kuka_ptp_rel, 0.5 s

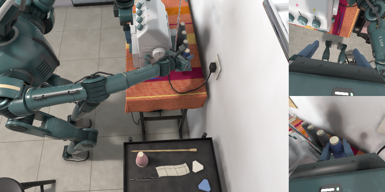R joints 96 -2 -131 41 10 12 -68, 736 75 143, 63 64 -44, 71 -70 0, 36. L joints 129 15 -106 72 -53 97 -126, 477 60 341, 0 0 -100, 0 -100 0, 110. Torso joints 290. Camera 538 -626 1007, -2 49 -87, 100 -4 -4

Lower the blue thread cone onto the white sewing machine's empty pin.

R: PTP_REL {A1 -1.41, A2 -0.01, A3 1.15, A4 -1.45, A5 -0.46, A6 0.86, A7 -1.24}
R: GRIP(27.6)
L: PTP_REL {A1 -0.05, A2 -0.06, A3 -0.02, A4 -0.14, A5 -0.01, A6 0.03, A7 -0.07}
